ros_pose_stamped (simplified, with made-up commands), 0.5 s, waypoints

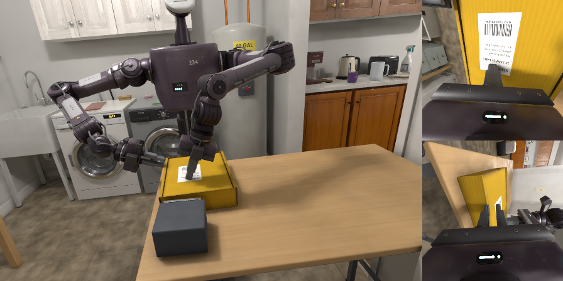R 383 -131 83, 5 93 -37, 2 37 93, 14. L 504 -30 79, -2 -36 -93, 6 93 -36, 0. Base. Camera 1169 0 436, -93 7 -35, 10 99 -8
right_pose: {position: {x: 0.3829, y: -0.1311, z: 0.0829}, orientation: {x: 0.021, y: 0.827, z: 0.562, w: 0.015}}
right_gripper: {position: 0.0140}
left_pose: {position: {x: 0.5040, y: -0.0303, z: 0.0786}, orientation: {x: -0.029, y: -0.983, z: 0.184, w: 0.003}}
left_gripper: {position: 0.0000}
base: {forward: 0.0000, left: 0.0000, turn_left: 0.000}

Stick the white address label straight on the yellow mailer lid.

right_pose: {position: {x: 0.3837, y: -0.1317, z: 0.0831}, orientation: {x: 0.020, y: 0.828, z: 0.560, w: 0.014}}
left_pose: {position: {x: 0.5048, y: -0.0214, z: 0.0718}, orientation: {x: -0.030, y: -0.984, z: 0.174, w: 0.007}}
left_gripper: {position: 0.0004}
base: {forward: 0.0000, left: -0.0001, turn_left: 0.000}
